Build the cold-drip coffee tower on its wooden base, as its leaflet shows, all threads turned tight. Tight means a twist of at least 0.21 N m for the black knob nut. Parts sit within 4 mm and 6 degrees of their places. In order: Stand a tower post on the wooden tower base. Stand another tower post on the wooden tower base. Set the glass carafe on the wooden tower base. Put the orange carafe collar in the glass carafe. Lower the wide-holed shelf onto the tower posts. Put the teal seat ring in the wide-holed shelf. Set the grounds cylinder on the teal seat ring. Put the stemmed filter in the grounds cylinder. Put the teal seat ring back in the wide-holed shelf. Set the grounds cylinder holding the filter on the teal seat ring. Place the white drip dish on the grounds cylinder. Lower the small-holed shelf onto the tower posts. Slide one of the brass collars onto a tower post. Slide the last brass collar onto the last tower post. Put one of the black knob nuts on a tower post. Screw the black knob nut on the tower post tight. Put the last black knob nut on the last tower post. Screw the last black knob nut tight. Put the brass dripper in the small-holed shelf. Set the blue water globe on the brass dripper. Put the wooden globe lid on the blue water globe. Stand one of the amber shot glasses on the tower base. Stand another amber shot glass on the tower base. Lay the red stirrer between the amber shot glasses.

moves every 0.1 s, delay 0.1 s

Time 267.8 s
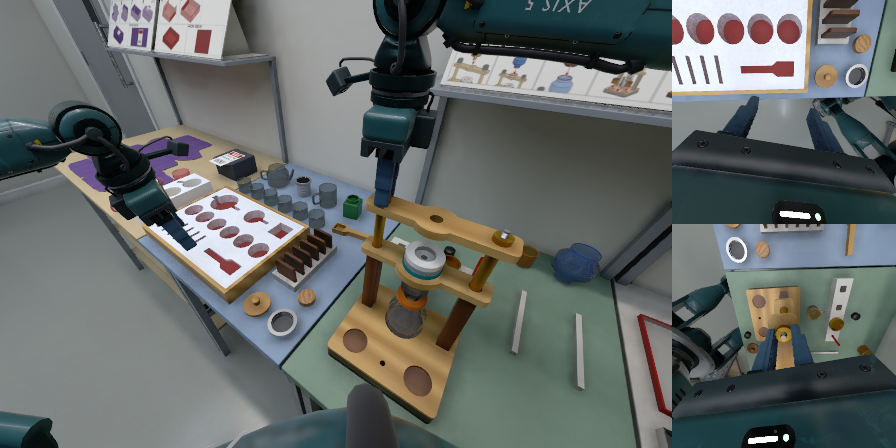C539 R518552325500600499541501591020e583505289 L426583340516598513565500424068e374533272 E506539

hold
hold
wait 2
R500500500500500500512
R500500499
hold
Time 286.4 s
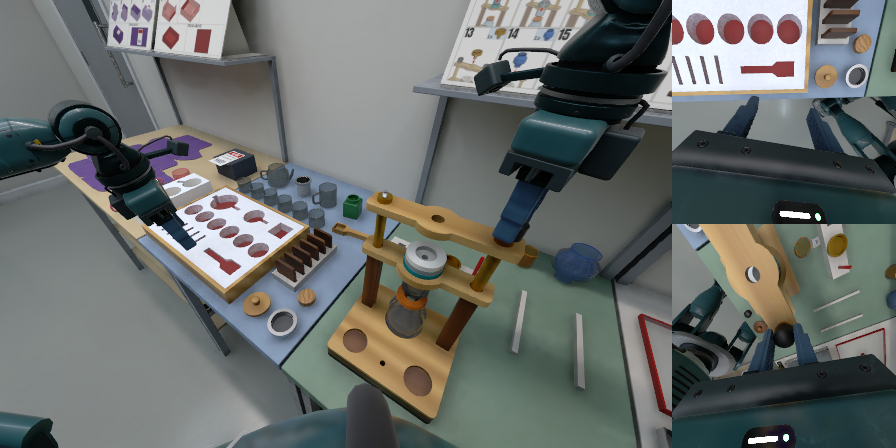C539 R550549303500600499587501550027e611499261 L426582340516598513565500424068e374533272 E506539

R501500500500554499500e494487491
R501500500501554499500
R501500500501554499500
R501500500500554499500
R500500500500554499500e495492497
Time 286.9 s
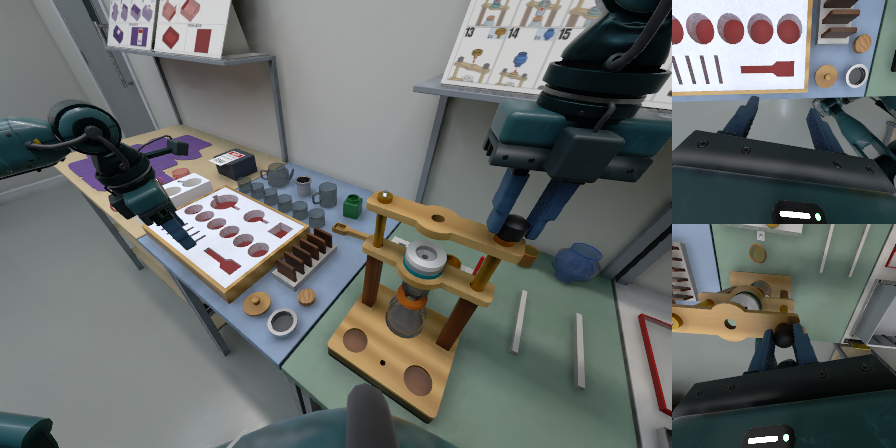C539 R550549303499600499583500445027e609493256 L426582340516598513565500424068e374533272 E506539

R500500500500554499500e498498501
R501500500500554499500e499499501
R501500500499555499500e499500501
R500500500499554499500
R500500500500550499500
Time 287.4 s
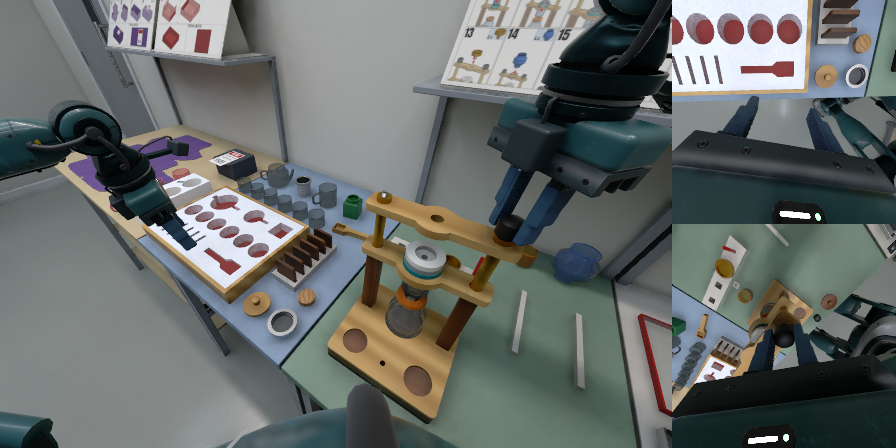C539 R550549303500600499498499400027e608492256 L426582340516598513565500424068e374533272 E506539

R500500499500532499500
R500500500500512500500
R501500500
hold
hold
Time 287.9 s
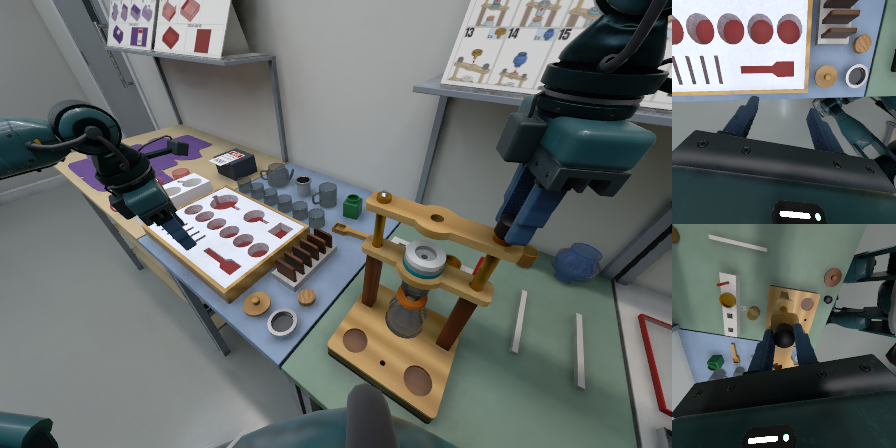C539 R550549303500600499479499402027e607490255 L426582340516598513565500424068e374533272 E506539

R500500500500500500510
R500500500500500500506
hold
hold
R500500500500496500500
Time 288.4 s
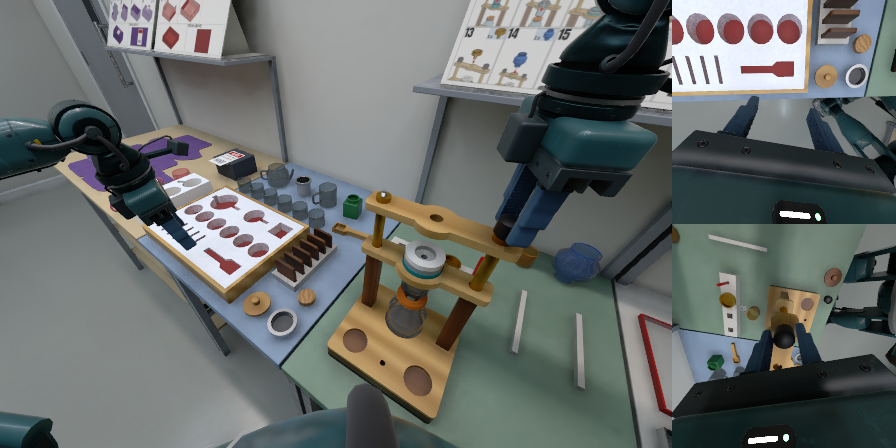C539 R550549303500600499479499402033e607490255 L426582340516598513565500424068e374533272 E506539

R500500500500478500500
R500500500500458500500
R500501500500448500500
R499501500499446500500e505511509
R499500500499446500500
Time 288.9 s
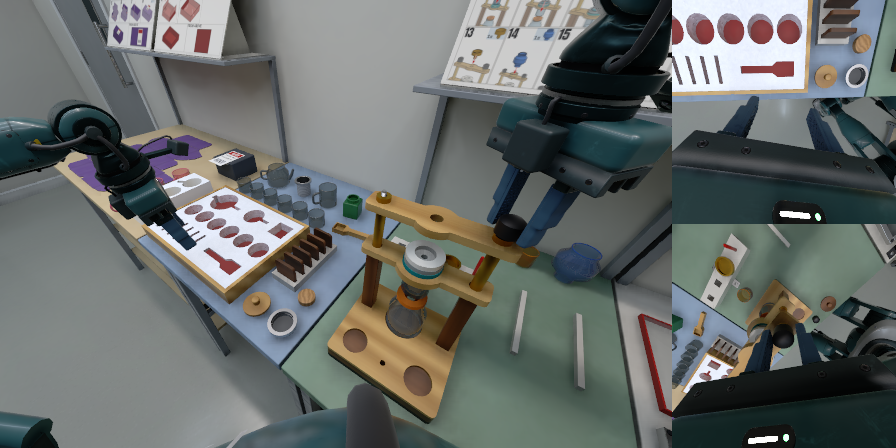C539 R550549303500600499549499413033e610495258 L426582340516598513565500424068e374533272 E506539

R499500500500446500500
R500500500500446501500
R500500500500446501500e505511507
R500500500500446500500
R500500500500446500500
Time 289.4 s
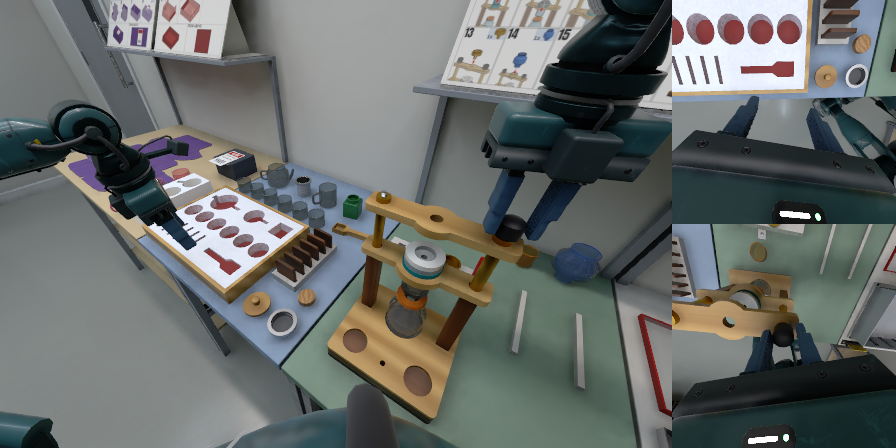C539 R550549303500600499600500505033e612502263 L426582340516598513565500424068e374533272 E506539

R500501500500446500500e503511506
R500500500500446501500
R499500499500446501500
R500500500500446500500e502510507
R500500500500446500500
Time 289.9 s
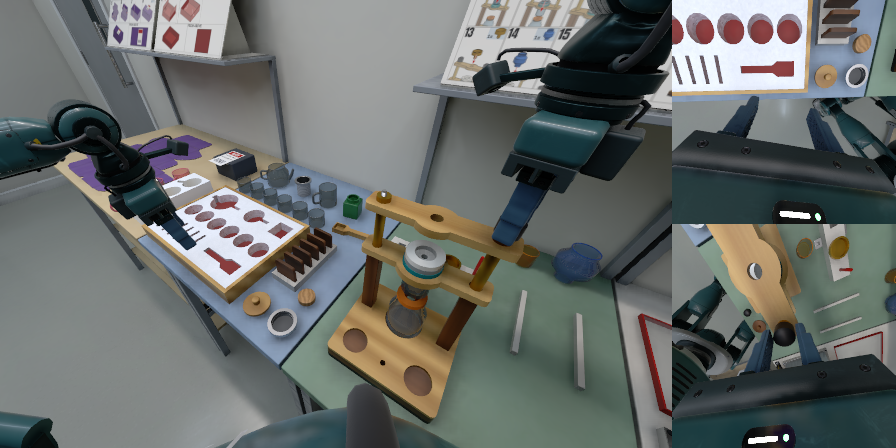C539 R550549303500600499549501587033e614508267 L426582340516598513565500424068e374533272 E506539

R499500500500446500500
R500501500500446500500e501509506
R500500500500445500500
R500500500500446501500
R500500500499446501500e500510506
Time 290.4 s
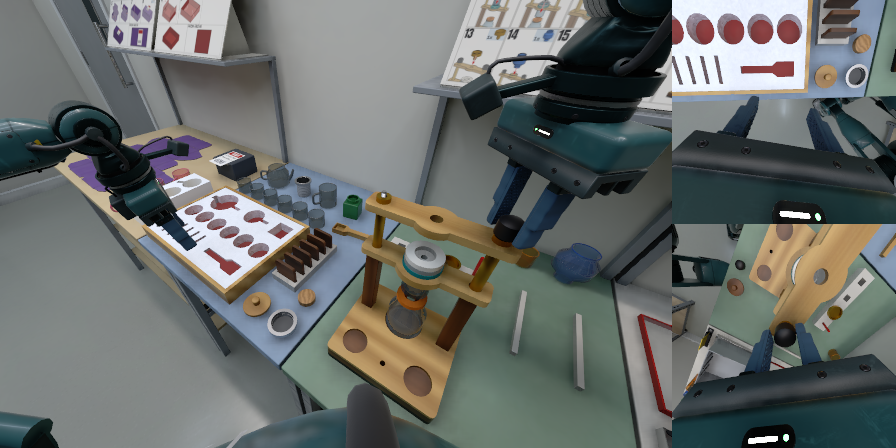C539 R550549303500600499462501592033e614514270 L426583340516598513565500424068e374533272 E506539

R500500500500446500500
R499500500500446500500
R500500500500446500500e500501501
R500500500500446500500e500498499
R500500500500446500500e501498498
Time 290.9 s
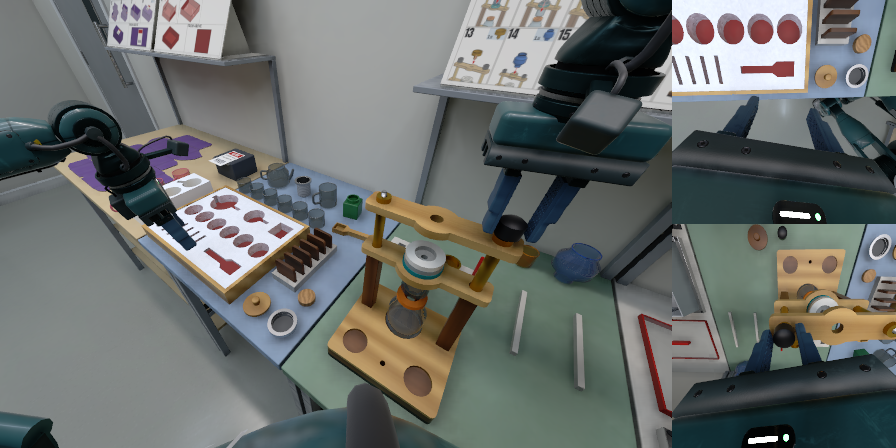C539 R550549303500600499401500517033e614516272 L426582340516598513565500424068e374533272 E506539

R500501500500446500500e499499500
R500500500500446501500
R500500500500449501500e500507504
R500500500500468500500
hold
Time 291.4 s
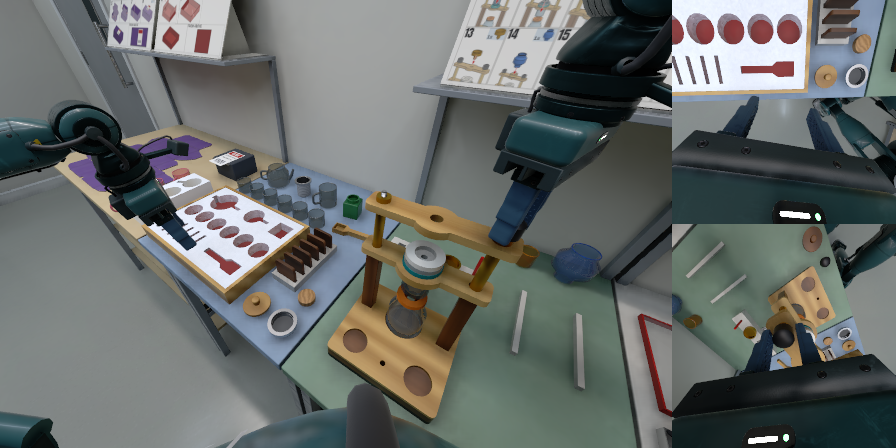C539 R550549303500600499424499435033e614518273 L426582340516598513565500424068e374533272 E506539

R500500500500498500500
R500500500500500500490
hold
hold
hold
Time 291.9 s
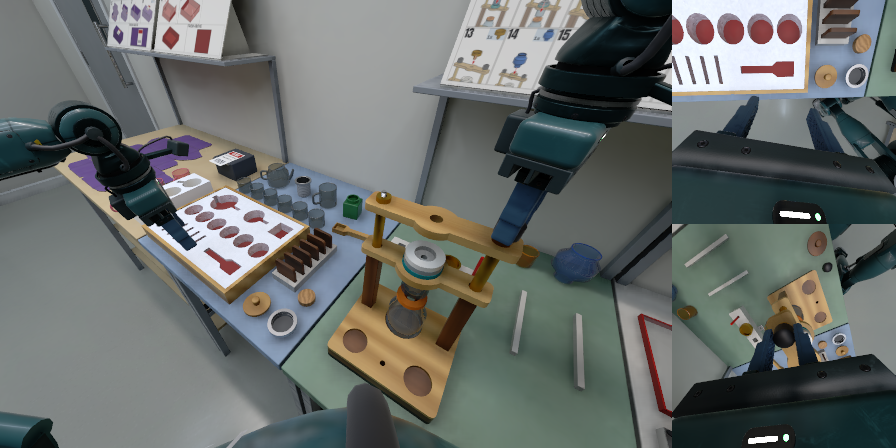C539 R550549303500600499425499434027e614518273 L426582340516598513565500424068e374533272 E506539

R500500500500503500500
R500500500500522500494
R500500500500543500500
R500500500500552499500e500489494
R501500500500554499500
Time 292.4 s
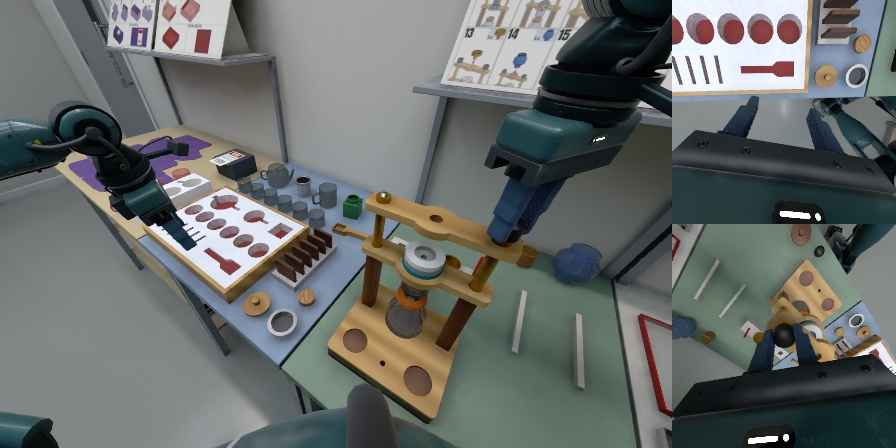C539 R550549303500600499402500480027e614516272 L426582340516598513565500424068e374533272 E506539

R501500500500554499500
R501500500500554499500e499489493
R501500500500554499500
R501500500500554499500
R501500500500554499500e498488494
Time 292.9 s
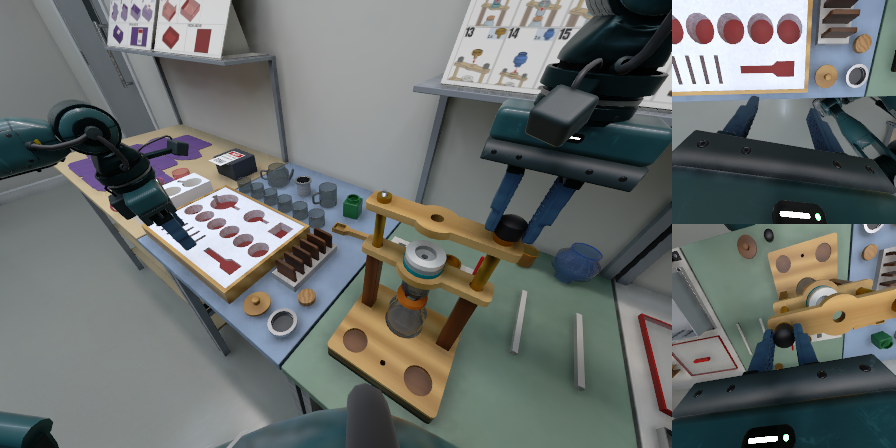C539 R550549303500600499438500579027e614511268 L426582340516598513565500424068e374533272 E506539

R500500500499554499500
R500500500499554499500
R501500500499554499500e497488493
R501500500500554500500
R500500499500554499500
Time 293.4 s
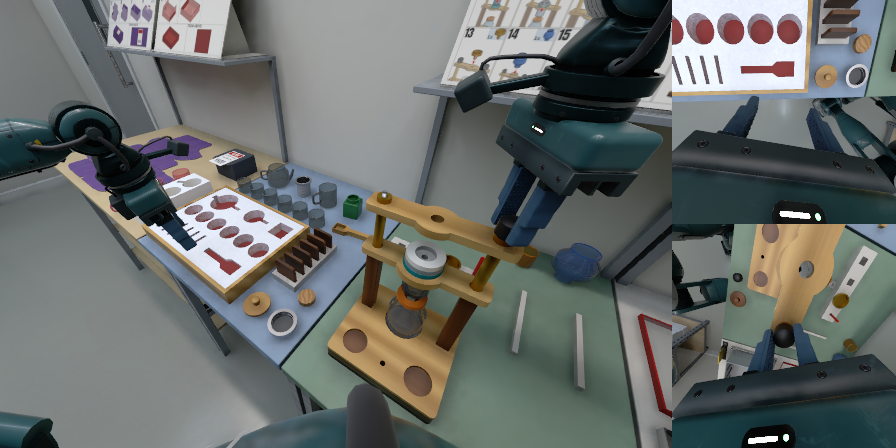C539 R550549303500600499533501594027e613505264 L426582340516598513565500424068e374533272 E506539

R500500500500554499500e496488493
R501500500500554500500
R501500500500554500500
R501500500500554499500e495486492
R500500500500554499500
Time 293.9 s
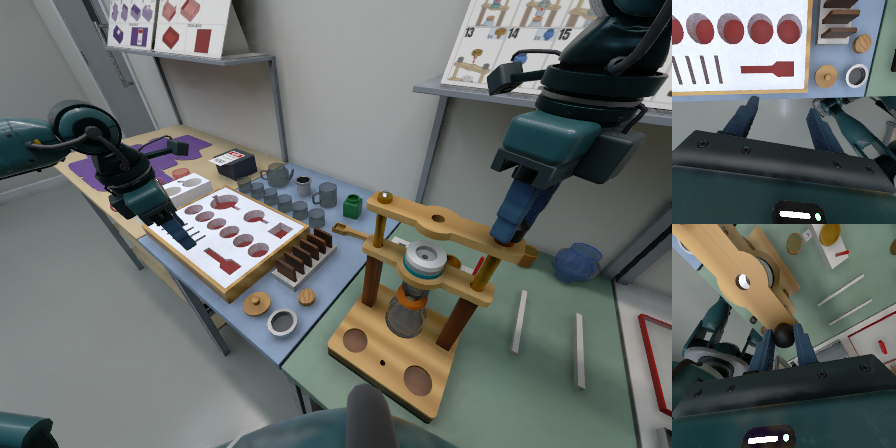C539 R550550303499600498597501523027e611499261 L426582340516598513565500424068e374533272 E506539

R500500500500554499500
R501500500500554499500e492486491
R501500500500555499500
R501500500500554498500e495492495
R501500500500554498500e497496499
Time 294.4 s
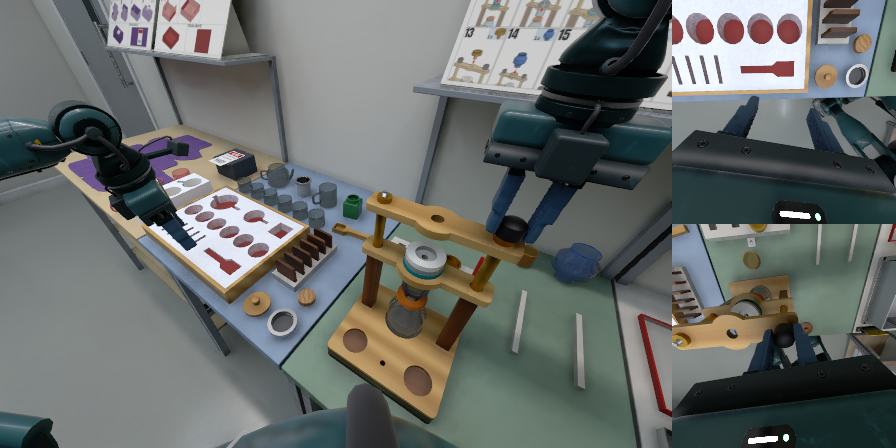C539 R550549303499600499571499430027e608493256 L426582340516598513565500424068e374533272 E506539

R501500500500554499500e499498500
R500500500500554499500e499500501
R500500500500554499500
R500500500500551500500e496494496
R500500500500532500500
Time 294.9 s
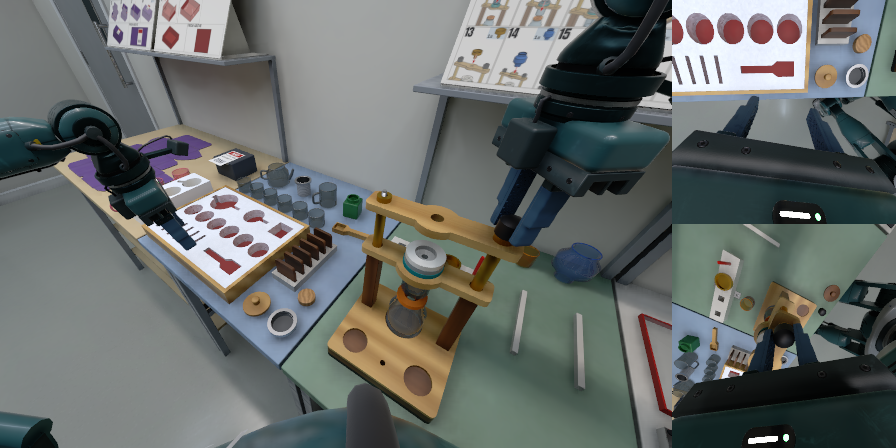C539 R550549303500600499490499400027e607491255 L426582340516598513565500424068e374533272 E506539

hold
R500500500500502500500
hold
hold
R501500500500500500510
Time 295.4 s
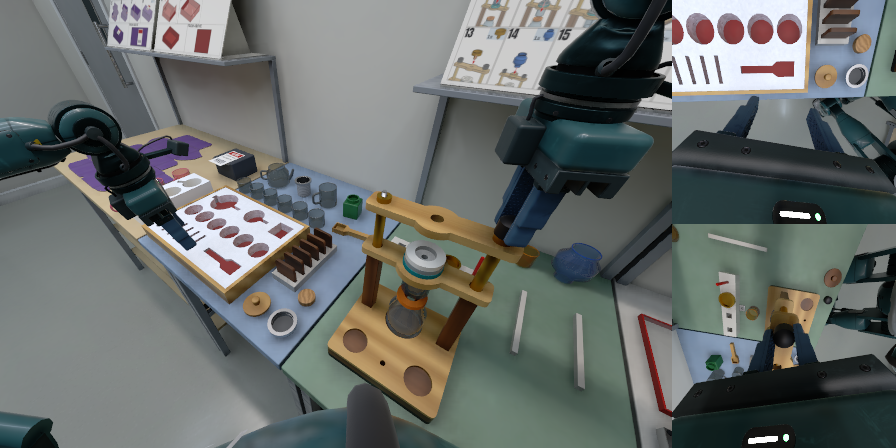C539 R550550303500600499480499402027e607491255 L426582340516598513565500424068e374533272 E506539

R501500500500500500506
R500500500
hold
R500500500500496500500
R500500500500477500500
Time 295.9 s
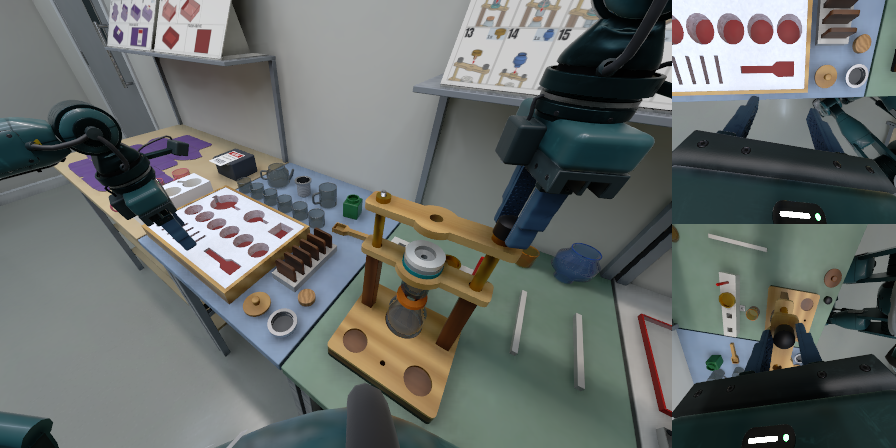C539 R550550303500600499486499401033e607491255 L426582340516598513565500424068e374533272 E506539

R500500500500457500500
R500500500500448500500
R499500500500446500500e506512508
R499500500500446500500
R500500500500446500500
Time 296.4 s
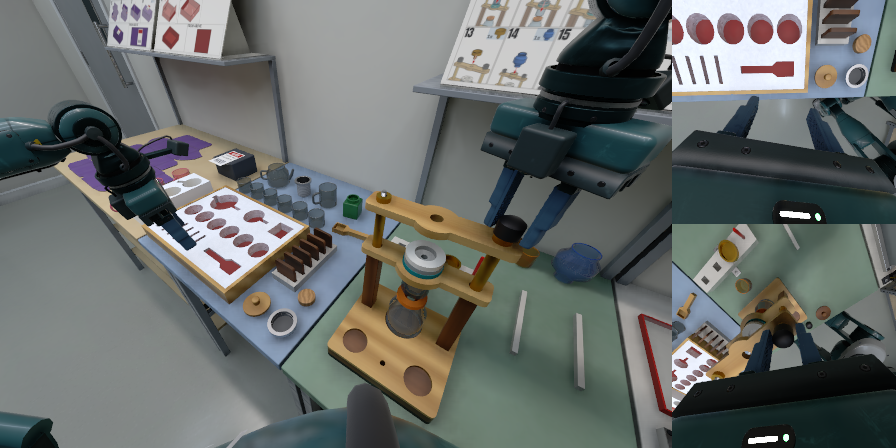C539 R550549303500600499567499425033e611497260 L426582340516598513565500424068e374533272 E506539

R500500500499446500500
R500500500499446501500e504510507
R500500500500446501500
R500500500500446500500
R499501500500446500500
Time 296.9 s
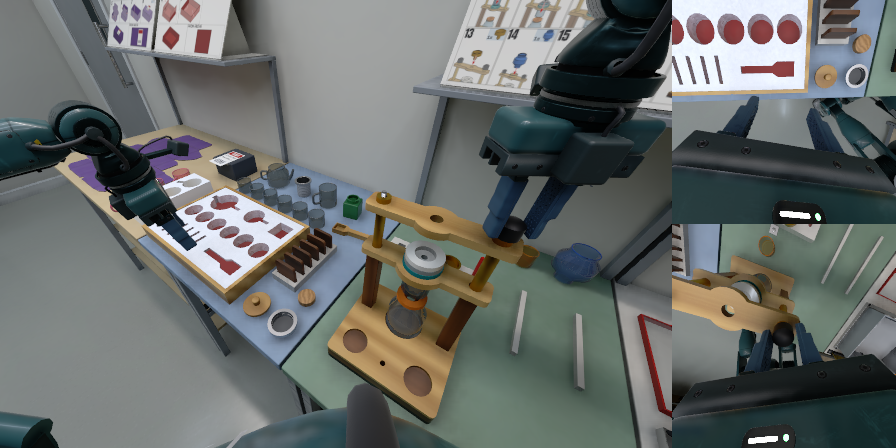C539 R550550303501600499597500526033e613504264 L426582340516598513565500424068e374533272 E506539

R499500500500446501500e502510506
R500500500500446501500
R500500500500446500500
R500501500500446500500e501509506
R500500500500446500500
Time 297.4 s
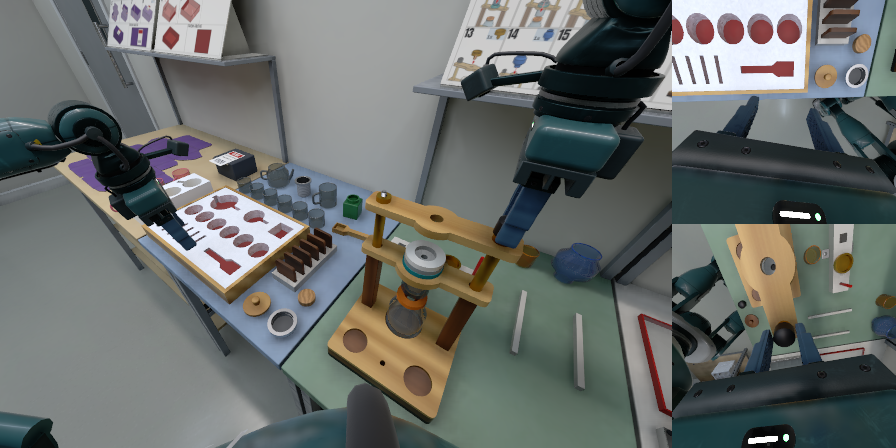C539 R550550303500600499529501596033e614509268 L426582340516598513565500424068e374533272 E506539

R500500500500446501500
R500500500500446501500
R500500500500446500500e500508505
R500500500500446500500
R499500500500446500500
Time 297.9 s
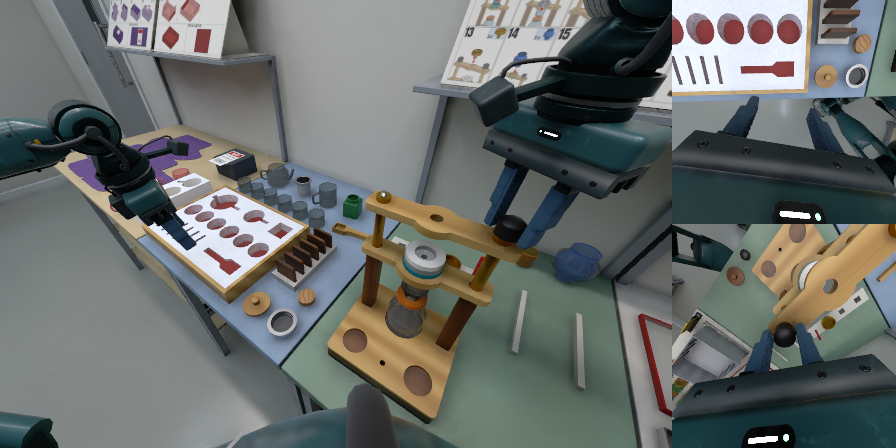C539 R550549303500600499443501582033e614515271 L426582340516598513565500424068e374533272 E506539

R500501500500446500500e500509506
R500500500500446500500e500499500
R500500500500446500500
R500500500500446500500e500500500
R500500500500446500500e500498499
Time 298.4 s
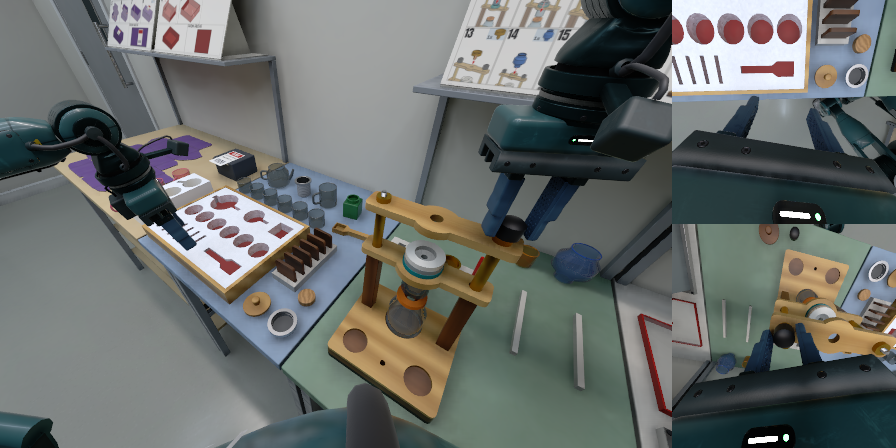C539 R550550303500600499401500486033e614517272 L426582340516598513565500424068e374533272 E506539

R500499500500446501500
R499500500500450501500e500507504
R500501500500468500500
hold
hold
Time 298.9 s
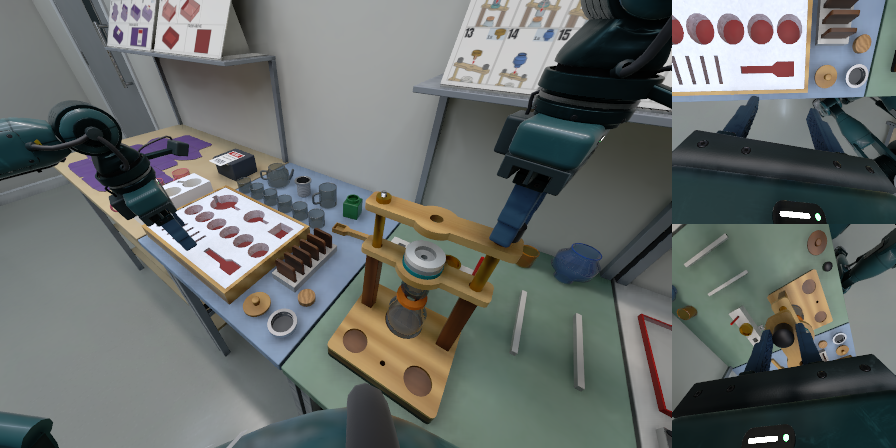C539 R550550303500600499426499433033e614519273 L426582340516598513565500424068e374533272 E506539

R500500500500500500490
hold
hold
hold
R500500500500504500493
R500500500500523500504
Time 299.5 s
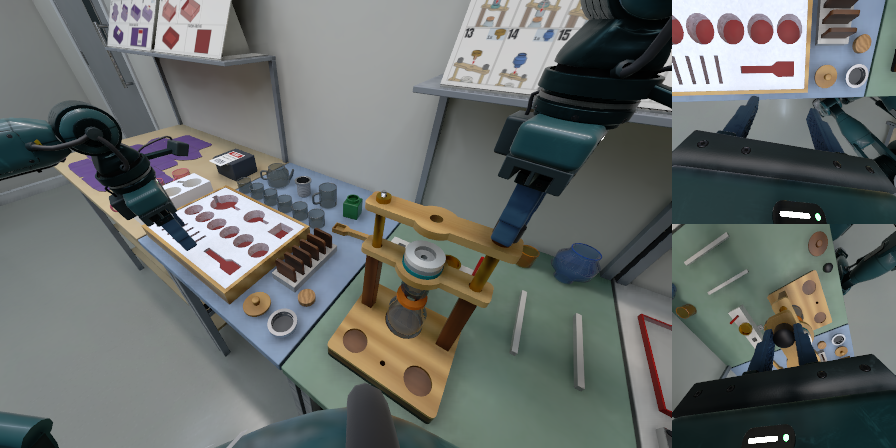C539 R550550303500600499425499434027e614519273 L426582340516598513565500424068e374533272 E506539

R500500500500543500500e500492495
R500500500500552499500
R501500500499554499500e500489494
R501500500500554499500
R501500500500554499500
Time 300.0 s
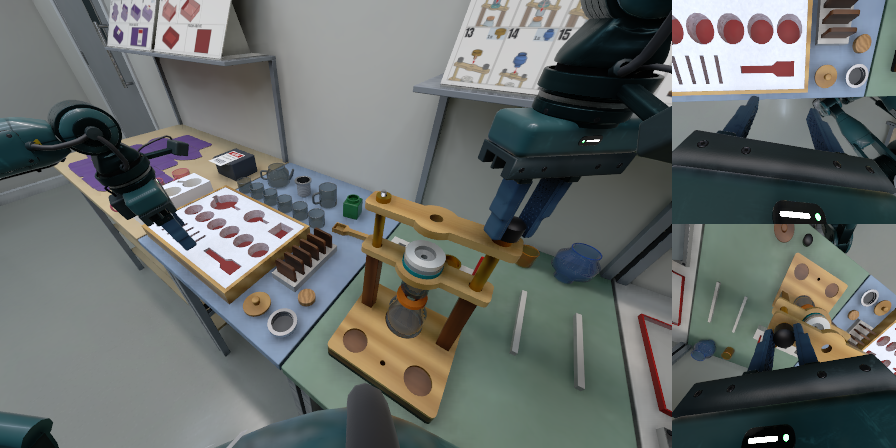C539 R550550303500600499402500520027e614514270 L426583340516598513565500424068e374533272 E506539

R500500500500554499500e499489493
R501500500500554499500
R501500500500554499500
R501500500500554499500e498488494
R500500500499554499500
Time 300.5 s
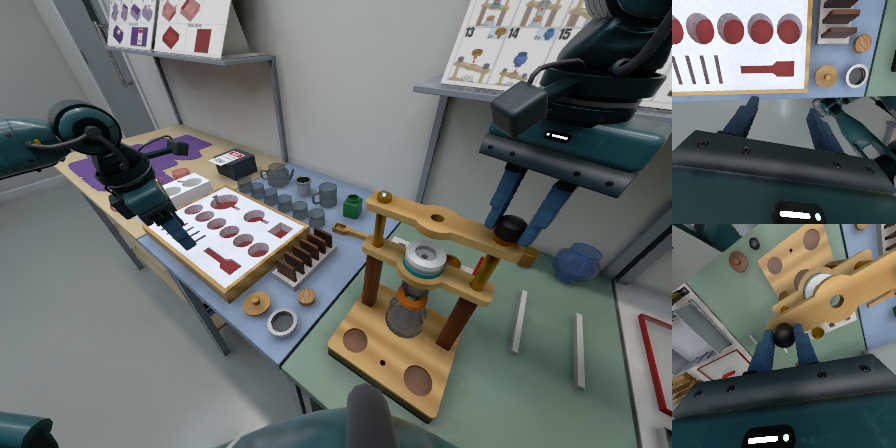C539 R550549303500600499455501589027e614509267 L426582340516598513565500424068e374533272 E506539

R500500500499554499500
R501500500500554500500e497489492
R501500499500554500500
R501500499500554499500
R500500500499554499500e496487493
